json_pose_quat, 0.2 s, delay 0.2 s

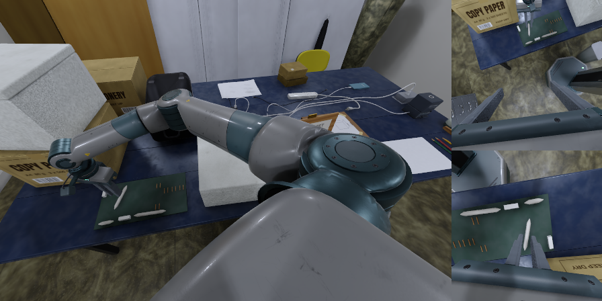R 624 70 815, 0 0 -100, 78 63 0, 21. L 373 415 1113, 21 -22 -95, -71 -70 0, 128. Base. Head -45 52. Camera 108 -50 1449, 44 -44 -78, -70 -71 0
{"right": {"position": [0.624, 0.070, 0.815], "rotation": [0.000, -0.430, -0.903, 0.000], "gripper": 0.021}, "left": {"position": [0.373, 0.415, 1.113], "rotation": [0.060, 0.912, -0.381, 0.140], "gripper": 0.128}, "base": [0.000, 0.000, 0.000], "head": [-0.779, 0.901]}

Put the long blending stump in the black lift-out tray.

{"right": {"position": [0.627, 0.069, 0.779], "rotation": [0.002, -0.430, -0.903, -0.001]}, "head": [-0.776, 0.899]}
